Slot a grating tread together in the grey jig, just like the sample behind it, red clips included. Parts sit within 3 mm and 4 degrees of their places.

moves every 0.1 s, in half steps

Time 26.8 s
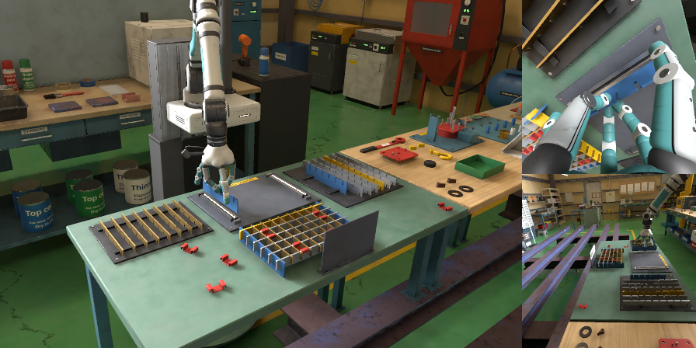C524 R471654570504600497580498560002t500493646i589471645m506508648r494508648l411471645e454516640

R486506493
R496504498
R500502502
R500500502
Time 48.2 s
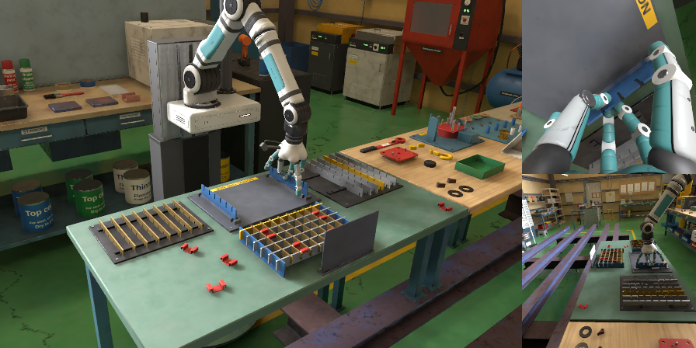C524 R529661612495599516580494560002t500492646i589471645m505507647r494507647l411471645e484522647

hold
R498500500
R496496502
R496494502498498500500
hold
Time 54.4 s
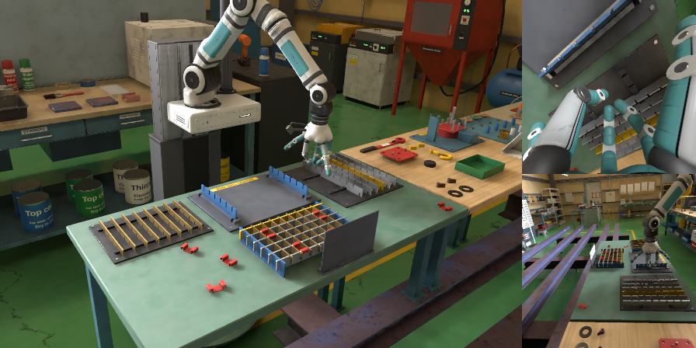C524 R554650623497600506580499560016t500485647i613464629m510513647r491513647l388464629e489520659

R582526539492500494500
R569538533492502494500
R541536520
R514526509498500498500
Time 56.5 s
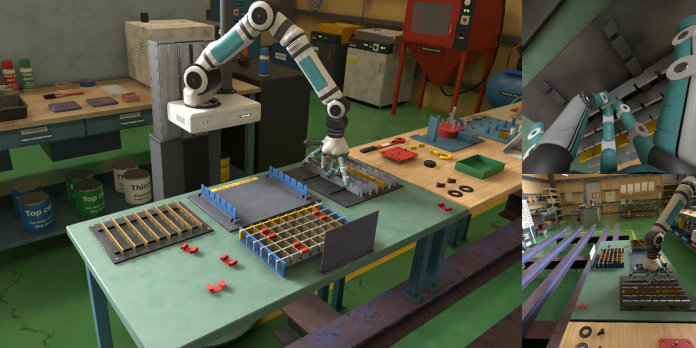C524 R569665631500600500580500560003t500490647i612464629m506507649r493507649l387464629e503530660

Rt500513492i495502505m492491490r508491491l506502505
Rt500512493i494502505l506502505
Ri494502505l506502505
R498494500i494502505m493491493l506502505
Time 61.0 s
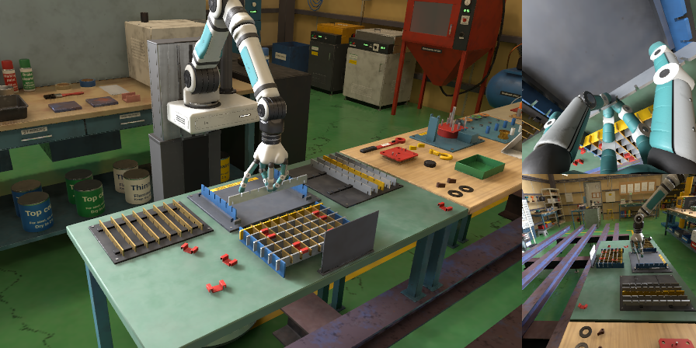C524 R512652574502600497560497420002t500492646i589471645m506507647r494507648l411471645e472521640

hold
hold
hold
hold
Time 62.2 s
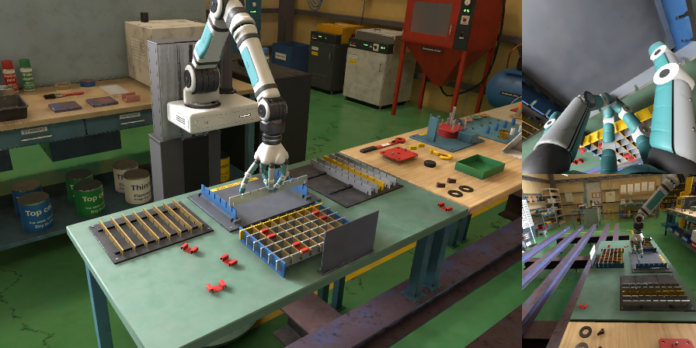C524 R512653574501600497560496420002t500492646i589471645m506507647r494507648l411471645e472521640

R496498502
R496500502500500498500
R496502500
R498506500
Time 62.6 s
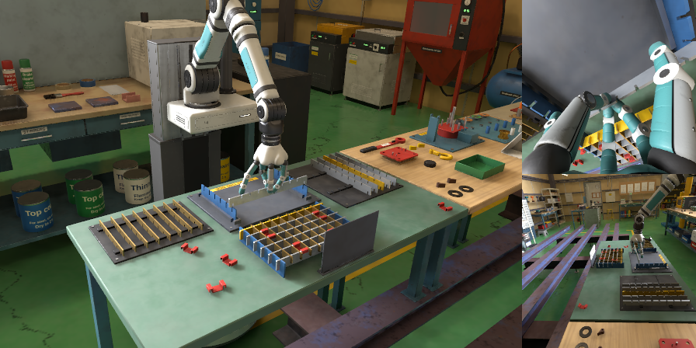C524 R512654574502600497560496420002t500492646i589471645m506507647r494507648l411471645e472521640

R498508500
R498506502
R498506502
R498508502
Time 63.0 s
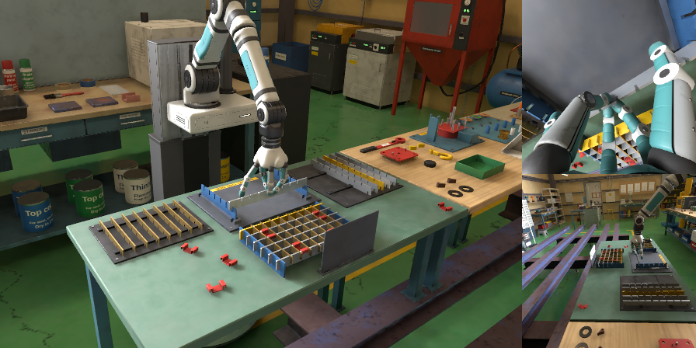C524 R512656574502600497560496420002t500492646i589471645m506507647r494507648l411471645e472522639

R498508500
R498506500
R498506500
R498506502t500509495
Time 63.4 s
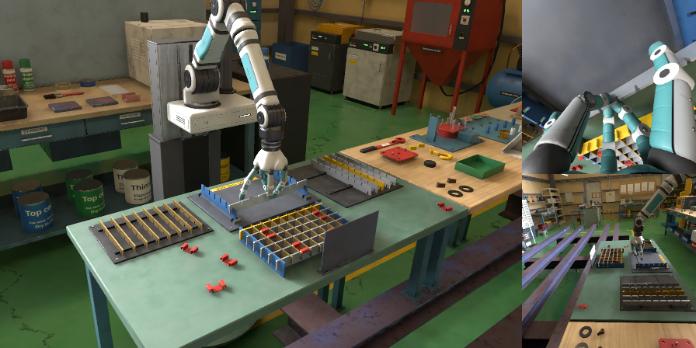C524 R512658574502600497560496420002t500492646i589471645m506507647r494507648l411471645e473523637

R498506502
R498508500
R498508500
R498506500
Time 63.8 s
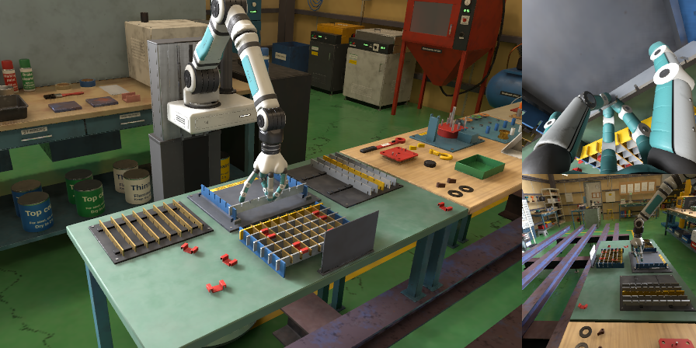C524 R512660574502600497560496420002t500492647i589471645m506507647r494507647l411471645e474524636

R498504502
hold
hold
hold
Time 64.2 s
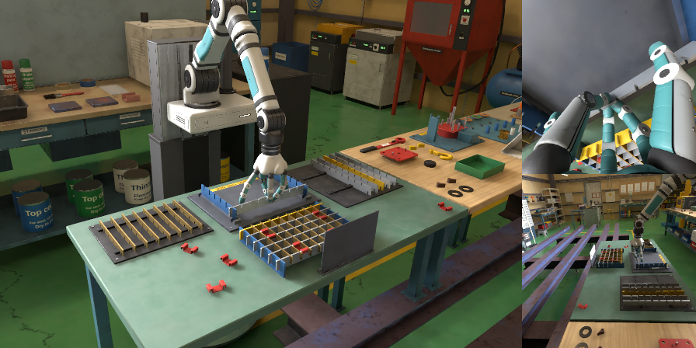C524 R512661574502600497560496420002t500492647i589471645m506507647r494507647l411471645e474524636

R498498500t500505498m496496497r504495497
Rt500500499m500499500r500499500
Rt500499500m500501500r500501500
Rm500501500r500501500
Rt500500499m500501499r500501499
Rt500499499m500501499r499501499
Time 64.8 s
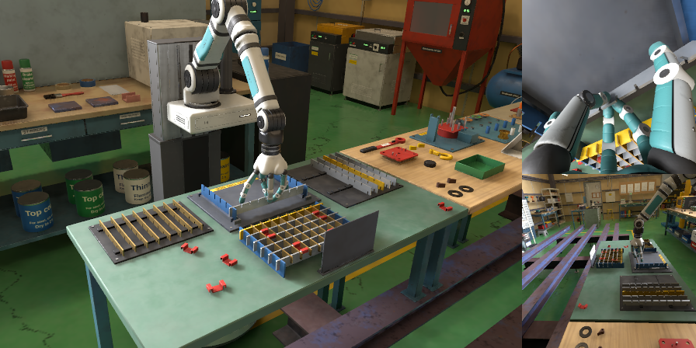C524 R512661574502600497560496420006t500490647i589471645m507509648r493509648l411471645e474524636

Rt500495499i502499499m502503499r497504499l498499499
Rt500493500i511496494m502504500l488496494
Rt500495501i516495491l487496492
Rt500498500i515495490m501502500l487496492
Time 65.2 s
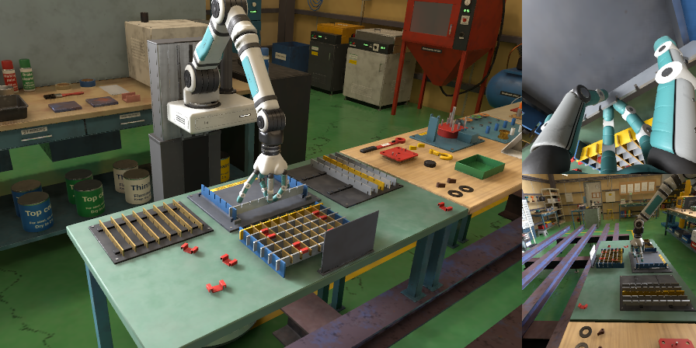C524 R512661574502600497560496420015t500484647i598468640m509512647r490512647l402468641e474524636

R496490502i512496491r500501500l488496491
R496474502t500501500i509497493l490497492
R502462504500496500500i506498495l493498494
R510462512500492500500l496499496
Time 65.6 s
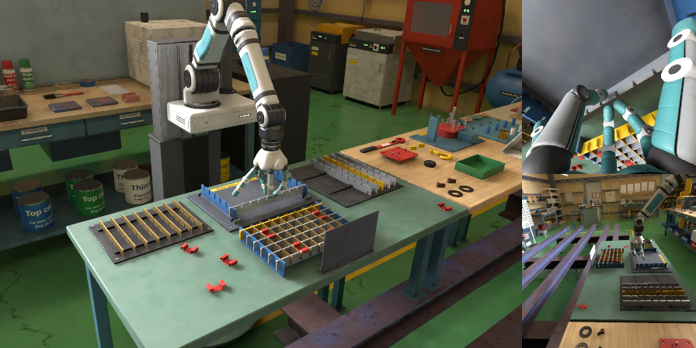C524 R512657574502600497561496421016t500484647i611464631m510513647r490513647l390464631e473522638

R523466523500484500500
R535474537502474500500l498499499
R546480544502466500500i501500499
R550486548500464500500
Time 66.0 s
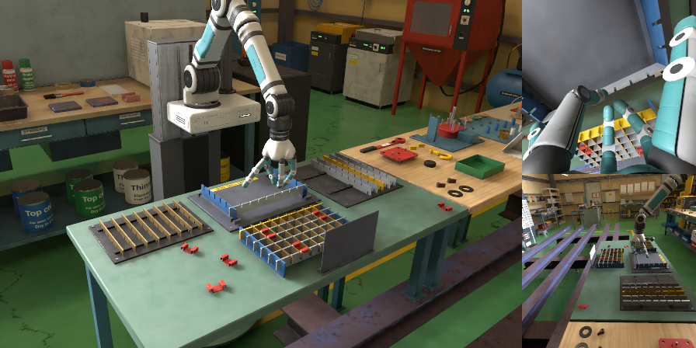C524 R520651581503600498574497433016t500484647i612464630m510513647r490513647l387463629e474519644

R552488548500464500500
R552490548500464500500
R550494548502464500500
R550496550502464500500
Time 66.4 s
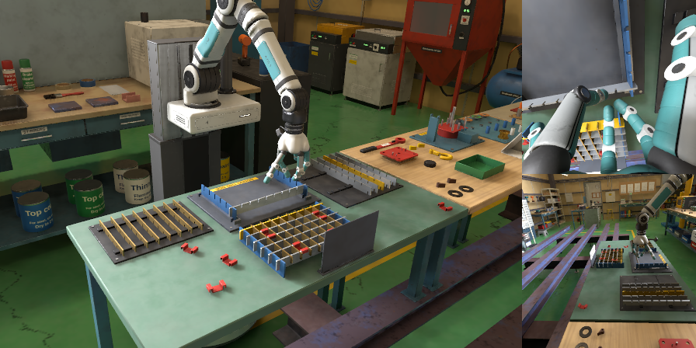C524 R532649592503600498590497456016t500484647i613464629m510513647r490513647l387463629e478519649

R550496550500464500500
R550496548500464500500
R550498548502464500500
R550500548502464500500
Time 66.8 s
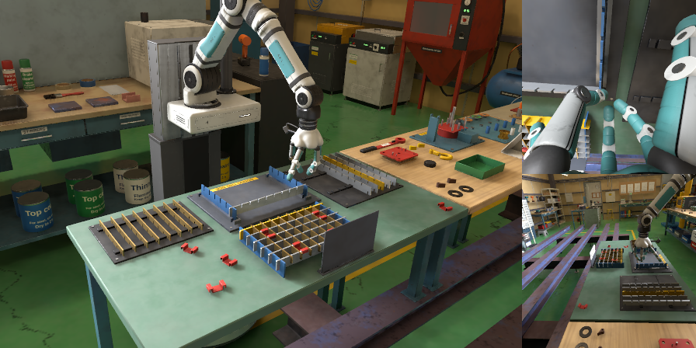C524 R543649603502600499598498482016t500484647i613464629m510513647r490513647l387463629e483519652

R550500548500464500500
R550500548500464500500
R548502550500464500500
R550504550500464500500
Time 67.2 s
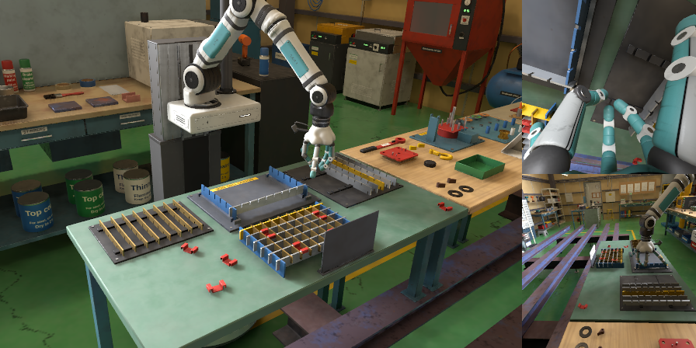C524 R555650613501600500599499510016t500484647i613464629m510513647r490513647l387463629e489521656

R550504548500464500500
R550506548500464500500
R550508548500464500500
R550512548500464500500
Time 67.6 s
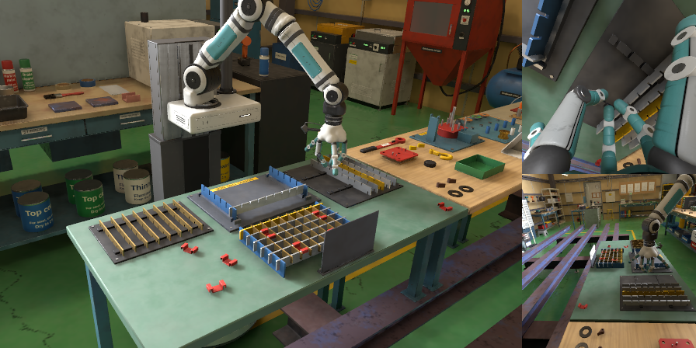C524 R567651624501600499593500537016t500484647i613464629m510513647r490513647l387463629e495524660

R548518546502464500500
R544524544500468500500
R533526535500476500500
R517524519500486498500
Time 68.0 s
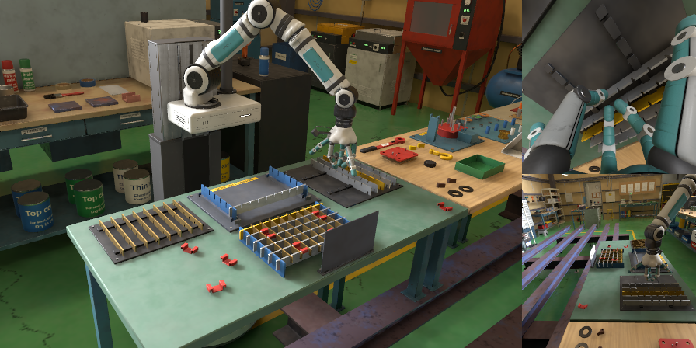C524 R577657633500600500581501558016t500484647i613464629m510513647r490513647l387463629e503529662

R504516506
R498506502
R498502500500500500500
hold
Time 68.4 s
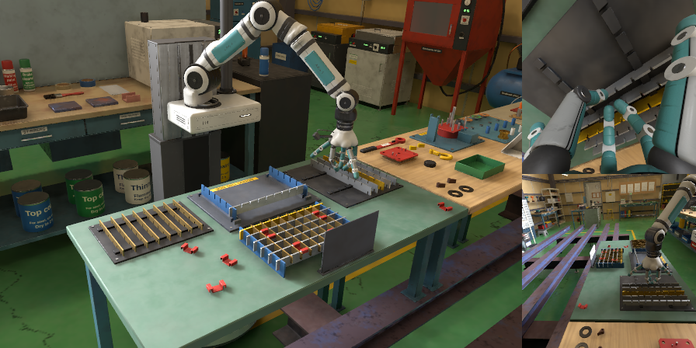C524 R578659634500600500580500560016t500484647i613464629m510513647r490513647l387463629e504531662

R498500500
hold
hold
hold
R496508500
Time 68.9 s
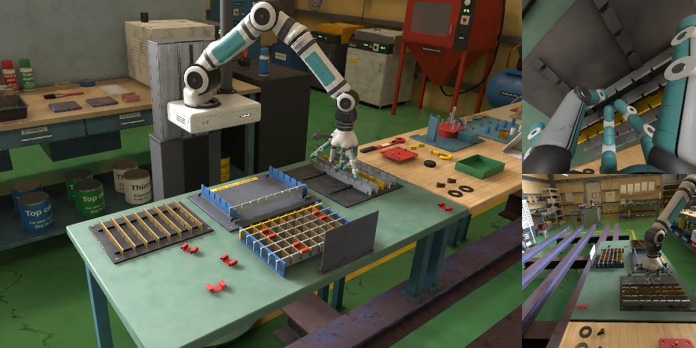C524 R578660634500600500580500560016t500484647i613464629m510513647r490513647l387463629e504531662

R494520500t500502500m498498500r502498500
R496524500t500505500m497496500r503496500
R496520500t500505500m497496500r503496500
R496512500t500505500m496495500r504495500
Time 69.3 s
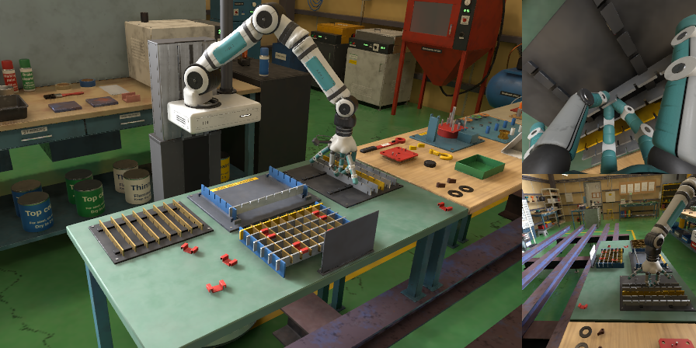C524 R577665634500600500580500560007t500489647i613464629m507509647r493510647l387463629e506533661

Rt500505500m496495500r504495500
Rt500505499m495494501r505494501
Rt500503498m497496497r505495499
Rt500506495i496501503m495494494r505494494l504501503
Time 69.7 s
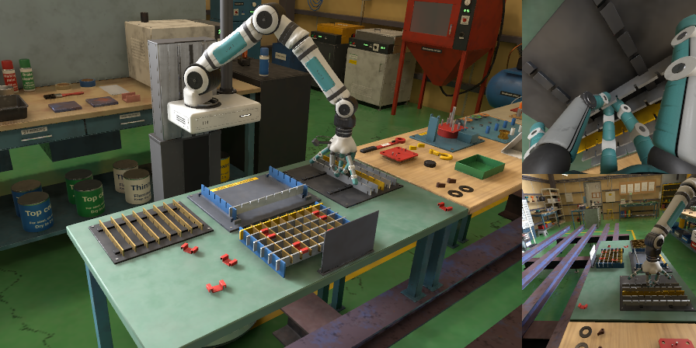C524 R577665634500600500580500560003t500491647i613464629m507507649r494507650l387463629e507533661

Rt500511493i494502505m493491491r507491491l506502505
Rt500512493i494502505m492491492r507491491l506502505
Ri494502505l506502505
Ri494502505l506502505
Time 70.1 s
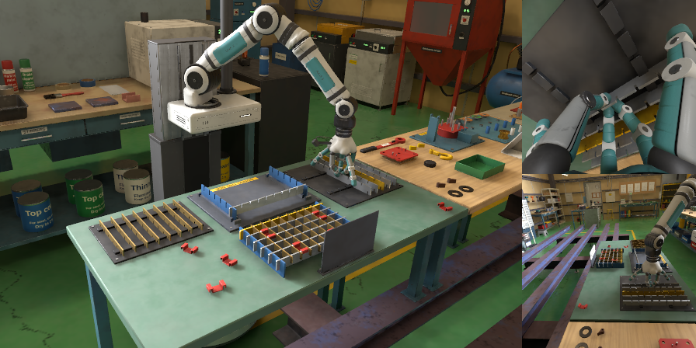C524 R577666634500600500580500560002t500492646i606466635m506507647r494507647l395465635e507534661

R498494500i494502504l506502504
R498484500i494502504l506502504
R498474500i493502504l506502504
R498464502i493502504l506502504
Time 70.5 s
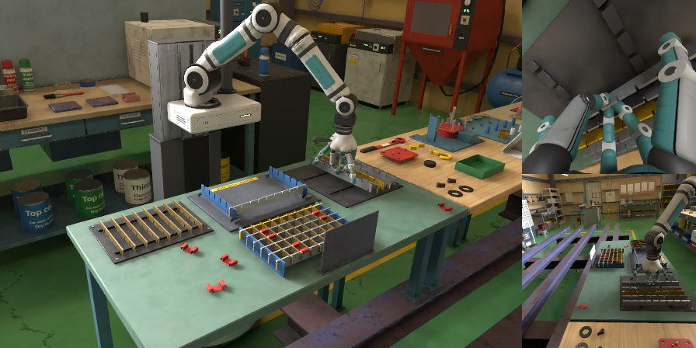C524 R577662634500600500580500560002t500492646i598468640m506507647r494507647l402468640e506532662

R498458502i493502504l507502504
R498462500i495502503l507502504
R496476500i495501503l506502503
R496486500i496501502
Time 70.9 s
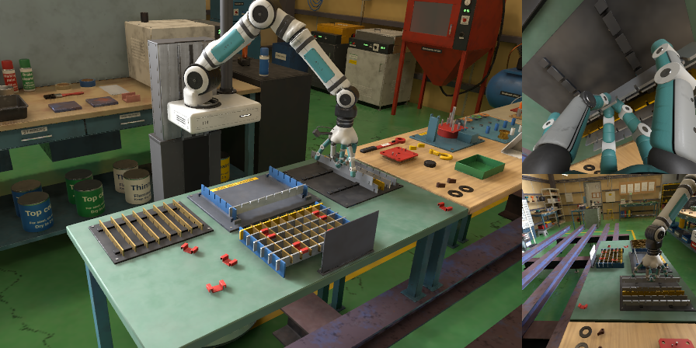C524 R577656634500600500580500560002t500492646i591470644m506507647r494507647l409470644e503529663

hold
hold
R498498500
hold
hold
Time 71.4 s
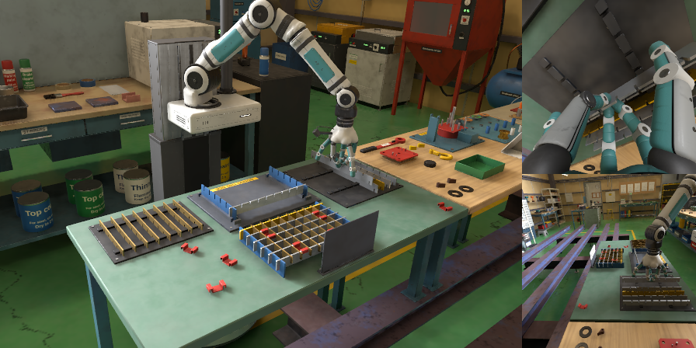C524 R577656634500600500580500560002t500492646i590471645m506507647r494507647l410470645e503529663

R496492498
R492486496500504500500
R484480491500510500500
R475476485500514500500
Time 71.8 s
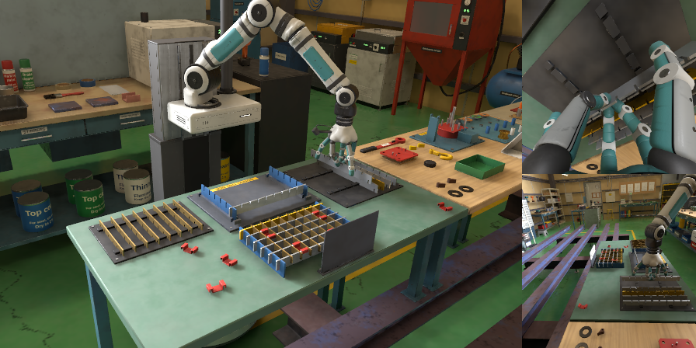C524 R576654633500600500582500557002t500492646i590471645m506507647r494507647l410471645e501528663

R465470475500520498500
R455470468500526500500
R447472462502532500500
R442478458502536500500
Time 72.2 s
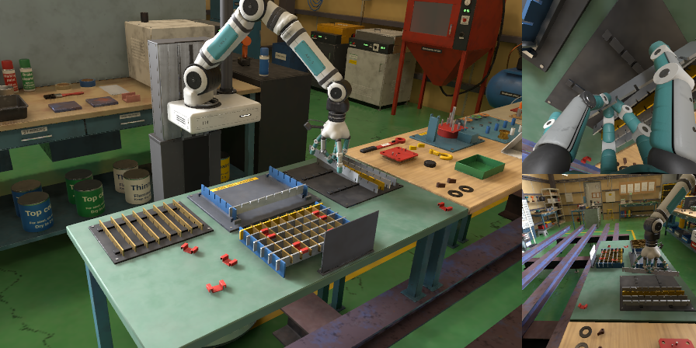C524 R568650627500600500590500544002t500492646i590471645m506507647r494507647l410471645e494523661

R442482458500536500500
R442486458498536500500
R442488458500536500500
R440490458500536500500
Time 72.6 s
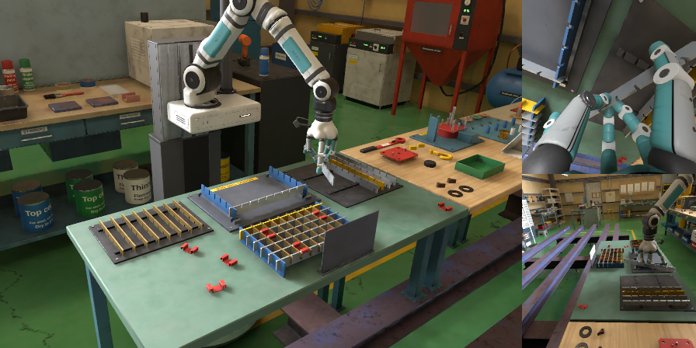C524 R555646617501600500599499513002t500492646i590471645m506507647r494507647l410471645e487519658

R440490456500536500500
R440492458500536500500
R440494458500536500500
R442494458500536500500
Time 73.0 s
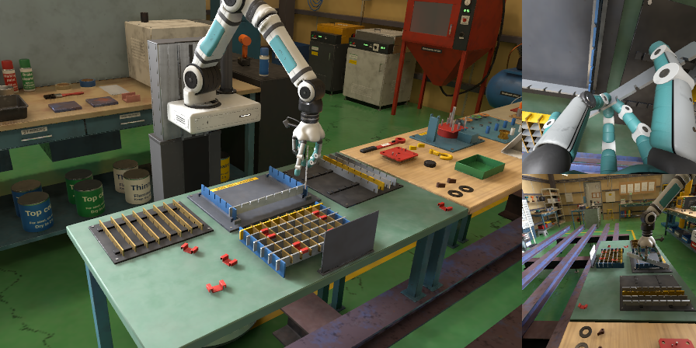C524 R542645607502600500599499486002t500492646i590471645m506507647r494507647l410471645e480516656

R442496458500536502500
R442496458498536500500
R440498458498536500500
R440500458500536500500
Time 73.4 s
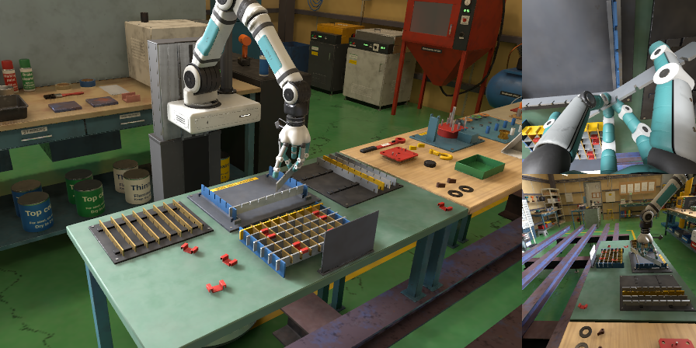C524 R530645598501600500591499459002t500492646i590471645m506507647r494507647l410471645e475515653

R442502456500536500500
R442502458500536500500
R442506460500534500500
R442508460498534500500
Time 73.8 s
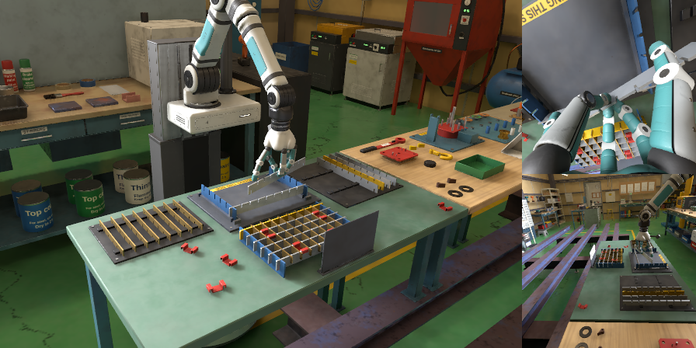C524 R517647589502600500577498436002t500492646i590471645m506507647r494507647l410471645e471515649

R449512464498530502500
R457514472500526502500
R469514479500518500500
R479512487500512500500
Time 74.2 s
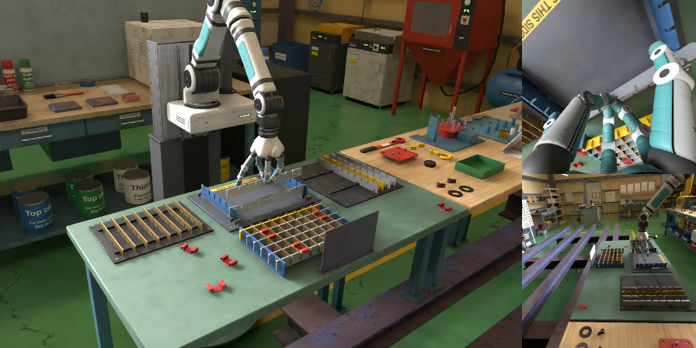C524 R509650582501600499564499423002t500492646i590471645m506507647r494507647l410471645e469517645

R488508492
R494502498498502500500
R498500500
hold
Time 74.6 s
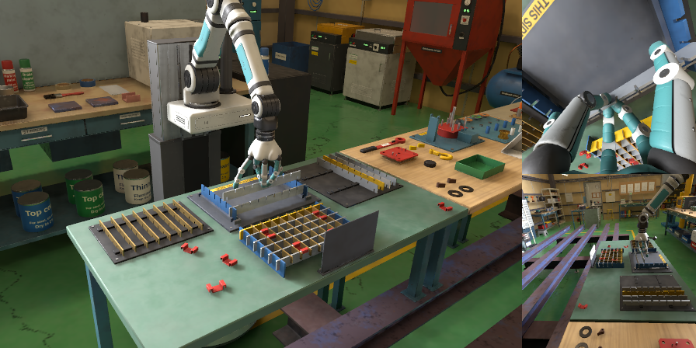C524 R507652581501600499560498420002t500492646i590471645m506507647r494507647l410471645e469517644

hold
hold
hold
R498498502
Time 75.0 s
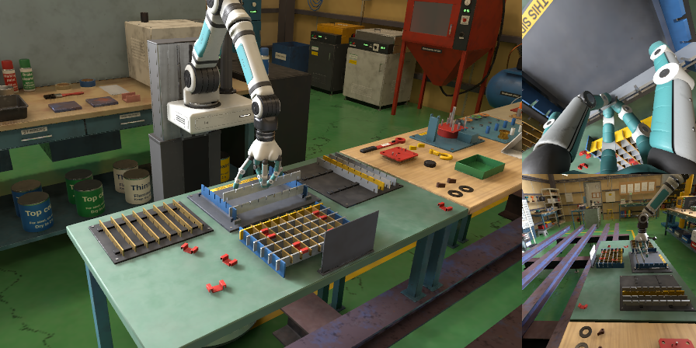C524 R507652581501600499560498420002t500492646i590471645m506507647r494507647l410471645e469518644

R498500502498500498500
R498504500
R496506500
R498508500
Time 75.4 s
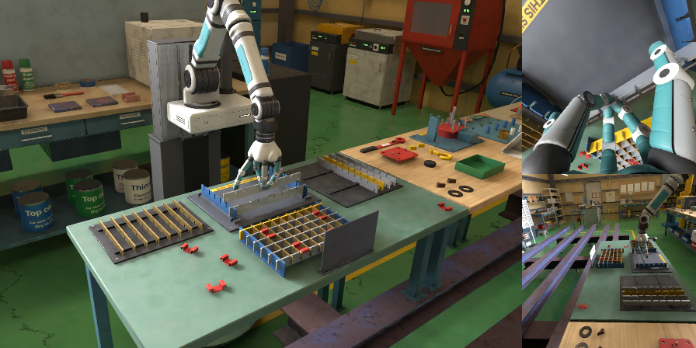C524 R507654581502600498560497420002t500492646i590471645m506507647r494507647l410471645e469518643

R498508502
R498506502
R498506502
R498508500
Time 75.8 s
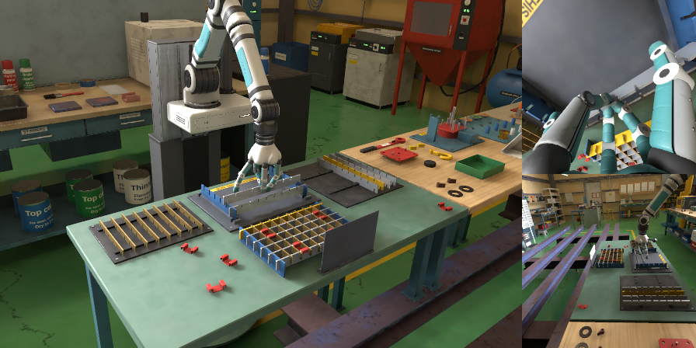C524 R507656581502600498560497420002t500492646i590471645m506507647r494507647l410471645e470519642

R498508500
R498506500
R498506502
R498508502
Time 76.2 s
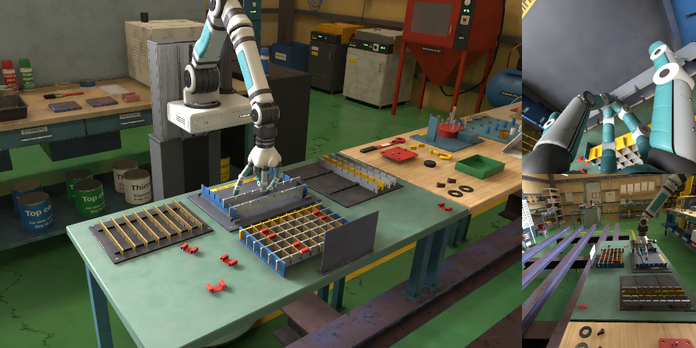C524 R507658581502600498560497420002t500492646i590471645m506507647r494507647l410471645e471520641

R498508500
R498508500
R498508502
R498506502
